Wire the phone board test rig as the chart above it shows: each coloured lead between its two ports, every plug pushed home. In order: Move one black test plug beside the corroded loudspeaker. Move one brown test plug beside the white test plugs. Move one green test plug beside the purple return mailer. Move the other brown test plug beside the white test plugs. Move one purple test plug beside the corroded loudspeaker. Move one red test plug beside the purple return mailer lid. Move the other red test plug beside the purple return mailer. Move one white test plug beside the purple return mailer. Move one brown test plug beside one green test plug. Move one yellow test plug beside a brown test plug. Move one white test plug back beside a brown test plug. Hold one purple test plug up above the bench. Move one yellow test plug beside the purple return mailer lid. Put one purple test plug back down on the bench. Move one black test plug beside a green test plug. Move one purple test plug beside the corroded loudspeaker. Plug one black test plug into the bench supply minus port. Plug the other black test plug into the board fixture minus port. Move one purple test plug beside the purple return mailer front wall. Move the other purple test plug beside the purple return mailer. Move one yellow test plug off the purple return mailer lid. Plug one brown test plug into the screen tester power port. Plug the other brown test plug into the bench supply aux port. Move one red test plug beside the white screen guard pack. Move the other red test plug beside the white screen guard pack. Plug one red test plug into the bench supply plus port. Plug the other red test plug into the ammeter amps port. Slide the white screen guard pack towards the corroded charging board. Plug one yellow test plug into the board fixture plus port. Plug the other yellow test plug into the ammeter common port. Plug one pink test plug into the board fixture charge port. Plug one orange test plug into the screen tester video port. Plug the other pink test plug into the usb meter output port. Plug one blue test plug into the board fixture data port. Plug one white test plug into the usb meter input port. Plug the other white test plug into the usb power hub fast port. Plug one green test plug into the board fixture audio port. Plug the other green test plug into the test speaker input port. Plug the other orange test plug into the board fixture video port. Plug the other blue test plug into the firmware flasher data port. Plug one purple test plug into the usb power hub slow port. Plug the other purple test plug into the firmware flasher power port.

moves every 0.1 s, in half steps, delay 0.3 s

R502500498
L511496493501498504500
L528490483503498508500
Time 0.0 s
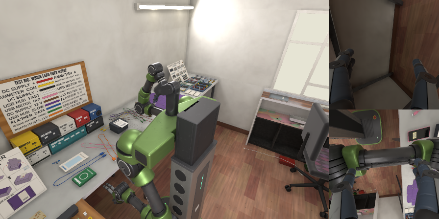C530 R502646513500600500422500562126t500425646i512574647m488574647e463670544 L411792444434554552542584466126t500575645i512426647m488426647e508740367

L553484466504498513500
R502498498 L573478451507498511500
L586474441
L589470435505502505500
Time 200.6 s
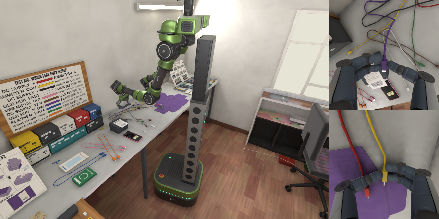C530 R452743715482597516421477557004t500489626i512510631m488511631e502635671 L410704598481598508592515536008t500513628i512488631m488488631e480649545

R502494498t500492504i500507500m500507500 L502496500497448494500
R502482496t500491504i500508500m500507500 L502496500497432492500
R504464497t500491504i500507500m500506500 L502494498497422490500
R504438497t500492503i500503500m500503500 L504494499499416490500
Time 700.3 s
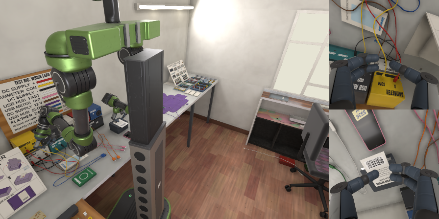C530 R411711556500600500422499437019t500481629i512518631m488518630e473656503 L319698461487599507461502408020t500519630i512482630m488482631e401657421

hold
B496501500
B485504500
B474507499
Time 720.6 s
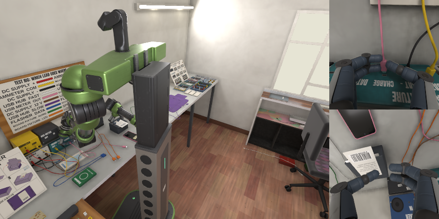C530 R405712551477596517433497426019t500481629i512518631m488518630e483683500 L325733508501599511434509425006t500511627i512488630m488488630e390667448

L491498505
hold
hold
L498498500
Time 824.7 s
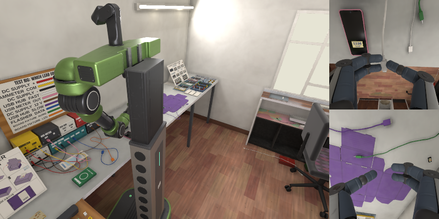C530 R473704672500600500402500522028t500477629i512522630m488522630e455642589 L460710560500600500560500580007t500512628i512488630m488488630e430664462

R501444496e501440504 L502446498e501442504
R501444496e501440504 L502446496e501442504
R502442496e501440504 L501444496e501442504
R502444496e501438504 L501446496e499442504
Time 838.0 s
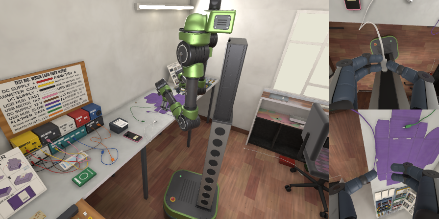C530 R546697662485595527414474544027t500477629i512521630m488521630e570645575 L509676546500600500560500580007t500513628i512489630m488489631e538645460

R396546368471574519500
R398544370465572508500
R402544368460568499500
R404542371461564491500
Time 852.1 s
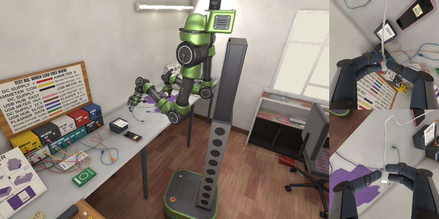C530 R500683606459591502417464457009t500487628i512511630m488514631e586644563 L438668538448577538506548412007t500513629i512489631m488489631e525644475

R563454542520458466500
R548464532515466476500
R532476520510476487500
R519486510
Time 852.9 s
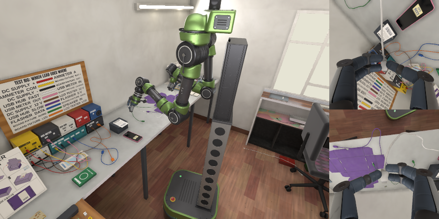C530 R521668620489599510444502417009t500487628i512511630m488514631e588644561 L438668538449577538506548412007t500513629i512489631m488489631e525644475

hold
hold
hold
hold
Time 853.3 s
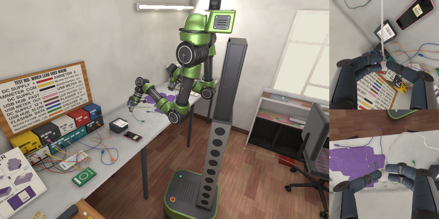C530 R521668621489599511444503417009t500487628i512511630m488514631e588643560 L438668538449577538506548412007t500513629i512489631m488489631e525644475

hold
hold
hold
hold
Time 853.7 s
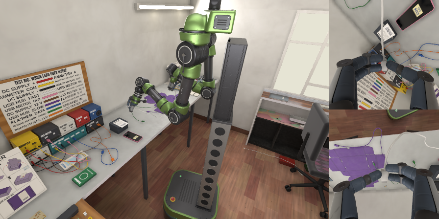C530 R521668621489599511444503417009t500487628i512511630m488514631e588643560 L438668538449577538506548412007t500513629i512489631m488489631e525644475

hold
hold
B500503500
B501511500
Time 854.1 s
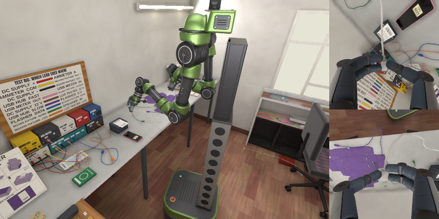C530 R521668621489599511444503417009t500487628i512511630m488514631e588643560 L438668538449577538506548412007t500513629i512489631m488489631e525644475

B503522500
B504533500
B505543500
B506552500
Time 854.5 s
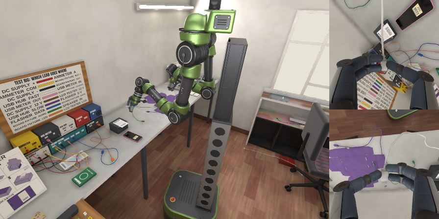C530 R521668620489599510444503417009t500487628i512511630m488514631e587643559 L437667537448577538506547412007t500513629i512489631m488489631e524644474

B508559500
B508563500
B508565500
B508565500
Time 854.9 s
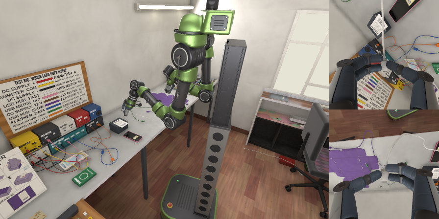C530 R513668604489599511444503417009t500487628i512511630m488514631e580644544 L429668521448577538506548412007t500513629i512489631m488489631e516644458

B508564501
B508561501
B507556500
B506549500
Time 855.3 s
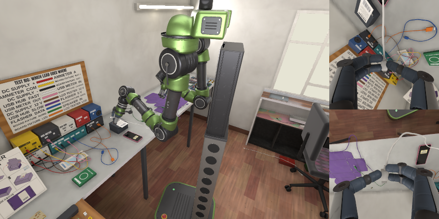C530 R501668579489599511444503417009t500487628i512511630m488514631e567644519 L417668496449577538506548412007t500513629i512489631m488489631e504644434

B505540500
B504530500
B502519500
B501508500
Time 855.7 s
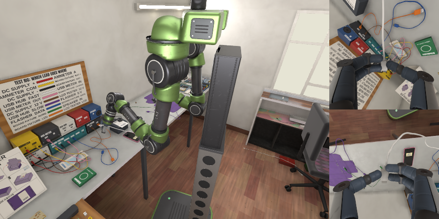C530 R489667557489599511444503417009t500487628i512511630m488514631e557643498 L406668474449577539506548412007t500513629i512489631m488489631e493644412

B504502500
B512501500
B521503500
B529505500
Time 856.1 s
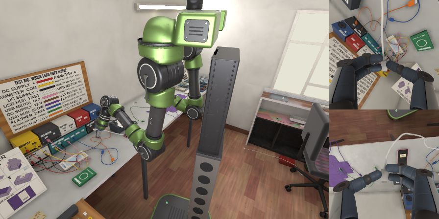C530 R485667549489599511444503417009t500487628i512511630m488514631e552643489 L402668466449577539506548413007t500513629i512489631m488489631e489644404

B537506500
B544507500
B550508500
B554509500
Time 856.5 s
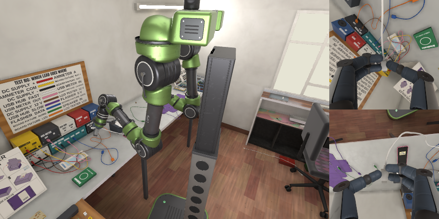C530 R480668552489599511444503417009t500487628i512511630m488514631e545643491 L396667469448576538505548412007t500513629i512489631m488489631e482644406

R502500500 B557509500
B559509500
B560509500
B560510500
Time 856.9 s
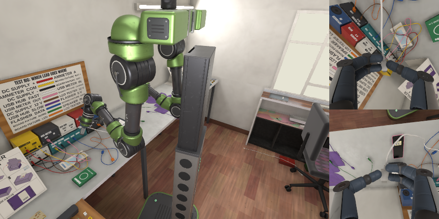C530 R458668555489599511444503417009t500487628i512511630m488514631e524644495 L374668472448577538506548412007t500513629i512489631m488489631e461644410

B558510500
B554509499
B550508499
B544507500
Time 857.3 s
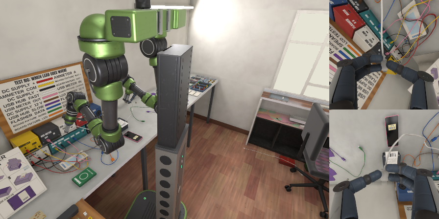C530 R433668560489599511444503417009t500487628i512511630m488514631e500644499 L349668477449577538506548412007t500513629i512489631m488489631e436644414

B537506500
B530504500
B522503500
B513502500
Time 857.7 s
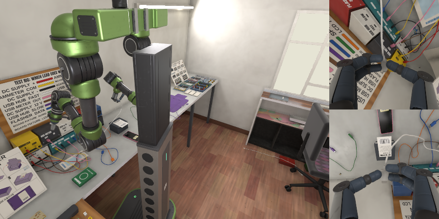C530 R411668563489599511444503417009t500487628i512511630m488514631e479643503 L327668480449577538506548412007t500513629i512489631m488489631e415644418

hold
hold
hold
hold
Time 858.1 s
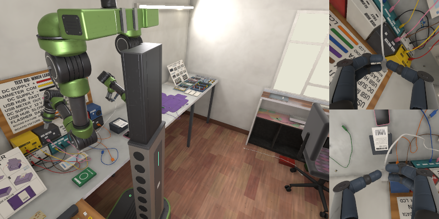C530 R401668565489599511444503417009t500487628i512511630m488514631e469643505 L318668483449577538506548412007t500513629i512489631m488489631e405644420

hold
hold
hold
hold
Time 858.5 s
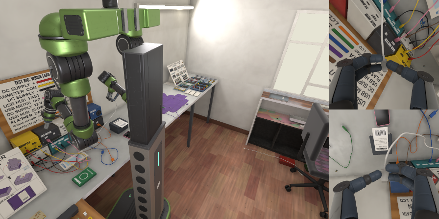C530 R403668565489599511444503417009t500487628i512511630m488514631e469643505 L319667482448576539505548412007t500513629i512489631m488489631e405644420

hold
hold
hold
hold
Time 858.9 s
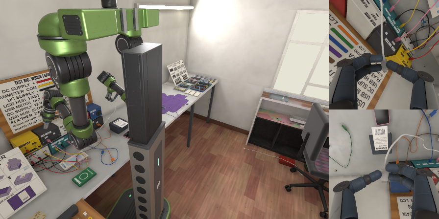C530 R401668565489599511444503417009t500487628i512511630m488514631e468643505 L318668483449577538506548412007t500513629i512489631m488489631e405644420

hold
hold
hold
L504510499497510496500
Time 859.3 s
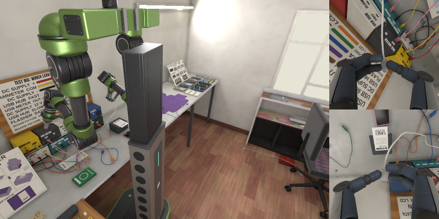C530 R402668565489599511444503417009t500487628i512511630m488514631e468643505 L318668482448577538506548412007t500513629i512489631m488489631e405644420

L506522503491520491500
L507542507484538484500
L509560511477552479500
L512580514467566474500
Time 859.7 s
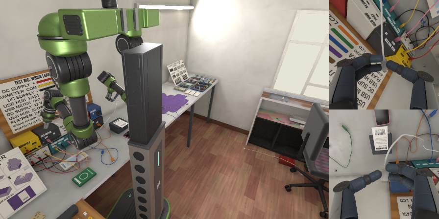C530 R402668565489599511444503417009t500487628i512511630m488514631e469643505 L318668482449577539505547412007t500513629i512489631m488489631e405644420

L514592518459574471500
L516598520453578472500t500494497i500505497
L515600522451578476500t500493496i500506497m500507496
L513598524452572480500
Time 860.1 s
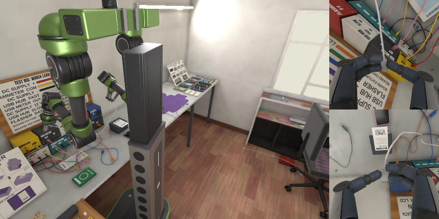C530 R402668565489599511444503417009t500487628i512511630m488514631e468643505 L319677484468586540486537408007t500513629i512489631m488489631e402643422

L507594525456564484500
L490580529467546490500t500493496i500506497
L474568531480528495500
L464552530
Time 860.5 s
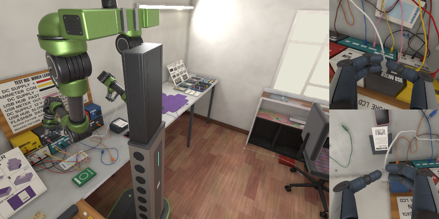C530 R402668565489599511444503417009t500487628i512511630m488514631e469643505 L322694488496597522451518414006t500512629i512490631m488489631e395641430

L465538524
L474522515
hold
hold
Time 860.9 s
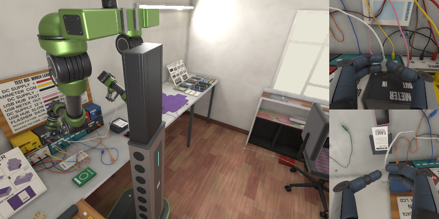C530 R402668565489599511444503417009t500487628i512511629m488514631e469643505 L319706492504600507435508424006t500512628i512490631m488489631e387636439

hold
hold
hold
hold
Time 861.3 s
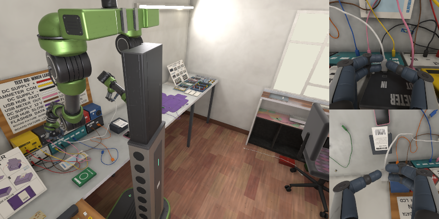C530 R402668565489599511444503417009t500487628i512511629m488514631e469643505 L316709495504600507435508425006t500512628i512490631m488489631e384633443

hold
hold
L500500498
hold
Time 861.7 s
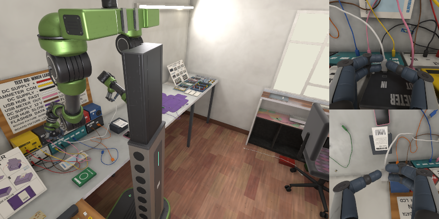C530 R402668565489599511444503417009t500487628i512511629m488514631e469643505 L316709494504600508435508425006t500512628i512490631m488489631e384633443

hold
hold
L498496500502502498500
L496494499503504494500
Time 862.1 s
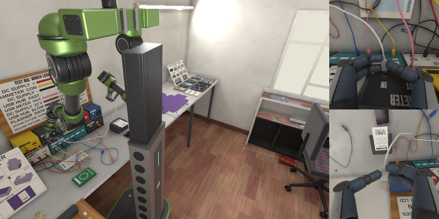C530 R402668565489599511444503417009t500487628i512511629m488514631e469643505 L316709494504600508435508425006t500512628i512490631m488489631e384633443

L494492501505506491500
L494494501505506491500
L494496503505504493500
L494498503
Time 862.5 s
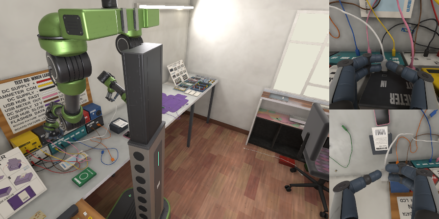C530 R402668565489599511444503417009t500487628i512511629m488514631e469643505 L315709495505599508434510425006t500512628i512490631m488489631e383633443

L491498505
L491498505
Lt500494497
hold
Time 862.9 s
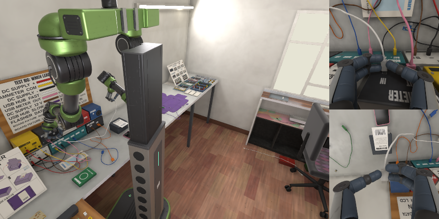C530 R402668565489599511444503417009t500487628i512511629m488514631e469643505 L314709495510599511433514427006t500512628i512490631m488489631e381632443

hold
hold
hold
hold
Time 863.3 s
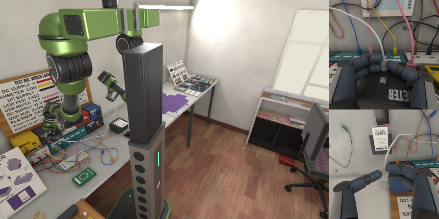C530 R402668565489599511444503417009t500487628i512511629m488514631e469643505 L314709496510599510433514427006t500512628i512490631m488489631e380631444

hold
hold
hold
L496496501504500497500
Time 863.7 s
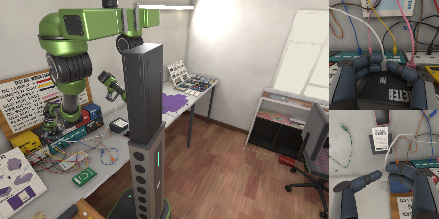C530 R402668565489599511444503417009t500487628i512511629m488514631e468643505 L314709496510599510433514427006t500512628i512490631m488489631e380631444

L494494501509500493500
L494494503513500490500
L492494503513500490500
L490496503511500491500
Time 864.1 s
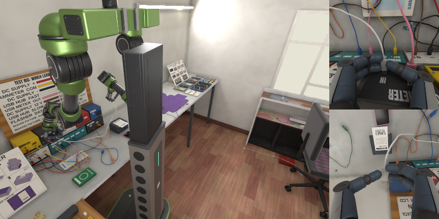C530 R402668565489599511444503417009t500487628i512511629m488514631e468644505 L314709496511599511433516427006t500512628i512490631m488489631e380631444

L489496505506500497500
L489496507497500506500
L489496507488500513500
L487494508491500509500
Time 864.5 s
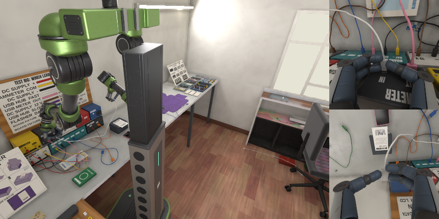C530 R402668565489599511444503417009t500487628i512511629m488514631e468644505 L314708496517597517434524429005t500511628i512489631m488488631e379631443

L485494508498500504500
L483494510
L481494510
L481494510502498500500
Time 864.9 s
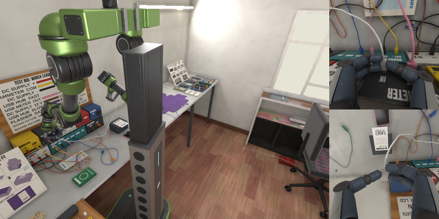C530 R402668565489599511444503417009t500487628i512511629m488514631e468644505 L313708496513598513433519428006t500511628i512489631m488488631e379631444

hold
hold
hold
L492498503
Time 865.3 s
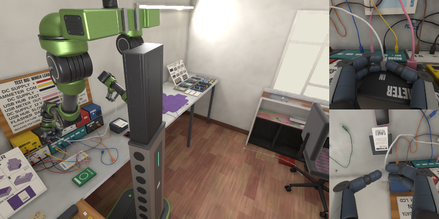C530 R402668565489599511444503417009t500487628i512511629m488514631e468643505 L312708497513598514434519428005t500511628i512489631m488488631e378630445

L496498501
L496498499
hold
hold
L496498501
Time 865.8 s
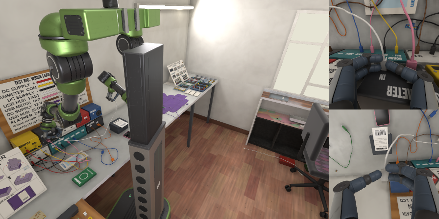C530 R402668565489599511444503417009t500487628i512511629m488514631e468643505 L312708497513598515434519427005t500511628i512489631m488488632e378630444

hold
hold
hold
Li500505497m500507496
Lt500500499i500500499m500502498
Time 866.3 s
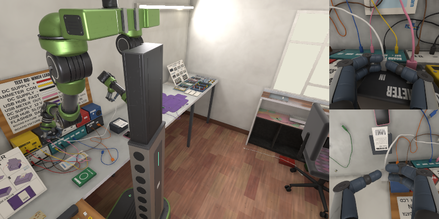C530 R402668565489599511444503417009t500487628i512511629m488514631e468643505 L312708497513598514434519427005t500511628i512490630m488488632e378630444

Lt500506501i500494500m500496499
Lt500508502i500492500m500494499
L498498502t500509502i500492500m500494499
Lt500508502i500493501
Li500498500m500498500
Lt500505501
Li500501500
